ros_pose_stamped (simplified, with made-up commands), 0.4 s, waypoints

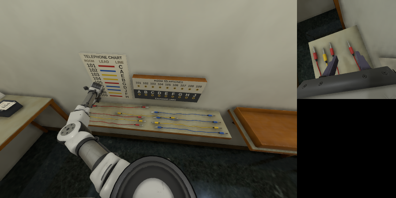R 755 527 64, 6 49 -87, 99 -11 1, 54. Base. Camera 251 8 687, 70 7 -71, 10 -99 0
pose: {position: {x: 0.7547, y: 0.5273, z: 0.0638}, orientation: {x: -0.720, y: -0.644, z: -0.195, w: 0.168}}
gripper: {position: 0.0543}
base: {forward: 0.0000, left: 0.0000, turn_left: 0.000}

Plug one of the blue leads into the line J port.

pose: {position: {x: 0.7634, y: 0.5424, z: 0.0216}, orientation: {x: -0.647, y: -0.714, z: -0.207, w: 0.168}}
gripper: {position: 0.0503}
base: {forward: -0.0001, left: 0.0003, turn_left: 0.000}
